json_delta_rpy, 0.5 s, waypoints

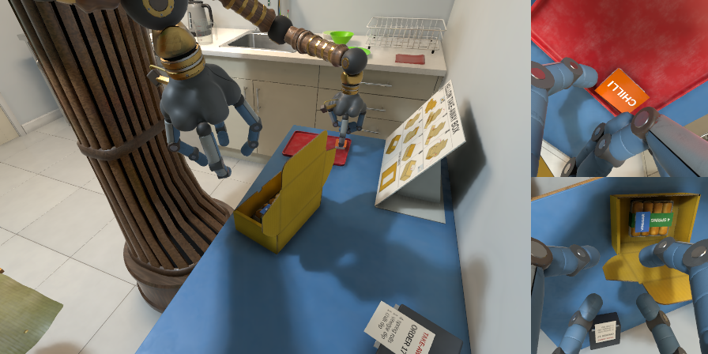R 534 -324 1099, 7 24 -97, 86 47 18, 65, tips 0 -42 179, 42 0 179, 0 42 179, -42 0 179. L 679 281 830, 0 0 -100, -99 -12 0, 0, tips 0 -34 114, 45 0 179, 0 8 139, -44 0 179. Base. Camera 802 -721 1408, -33 71 -62, 92 39 -3

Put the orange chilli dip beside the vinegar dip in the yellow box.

{"right": {"position": {"x": -0.4, "y": -0.2, "z": 0.1}, "thumb": {"thumb_x": 0.0, "thumb_y": -0.1, "thumb_z": 0.0}, "index": {"index_x": 0.1, "index_y": 0.0, "index_z": -0.1}, "middle": {"middle_x": 0.1, "middle_y": 0.1, "middle_z": -0.1}, "ring": {"ring_x": -0.1, "ring_y": 0.0, "ring_z": 0.0}}, "left": {"position": {"x": 0.0, "y": 0.6, "z": -25.2}, "rotation": {"roll": 0.1, "pitch": -0.1, "yaw": -0.1}, "thumb": {"thumb_x": 0.0, "thumb_y": 0.5, "thumb_z": 5.4}, "index": {"index_x": 0.1, "index_y": 0.0, "index_z": 0.0}, "middle": {"middle_x": 0.0, "middle_y": 3.5, "middle_z": -5.1}, "ring": {"ring_x": -0.1, "ring_y": 0.0, "ring_z": 0.0}}}
